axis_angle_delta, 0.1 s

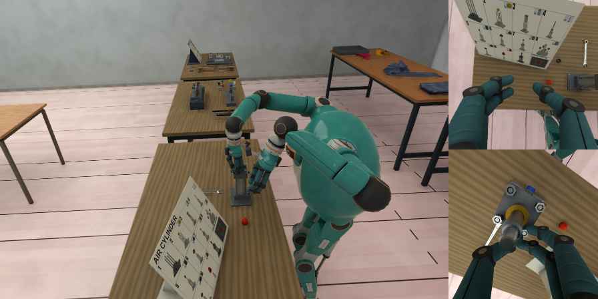R 434 122 184, 1 -1 -100, -68 73 -1, 0, tips 0 -9 144, 12 12 147, -12 -4 141. L 332 422 336, 42 8 -91, 16 -99 -2, 30, tips 0 24 146, 12 -23 147, -12 -23 147. Base. Camera 286 1203 940, 15 -85 -51, -99 -15 -3

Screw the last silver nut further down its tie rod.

right position: -0.1 0.0 0.1; rotation: 0.02 -0.05 -1.00 9.5; thumb: 0.0 2.8 -1.8; index: 0.0 -2.8 -1.5; middle: 0.0 -1.2 -0.8
left position: 0.0 0.0 0.0; rotation: 0.51 -0.86 0.07 0.1; gripper: 3.0; thumb: 0.0 0.1 0.0; index: 0.0 0.0 0.0; middle: 0.0 0.0 0.0
base: 0.0 0.0 0.0
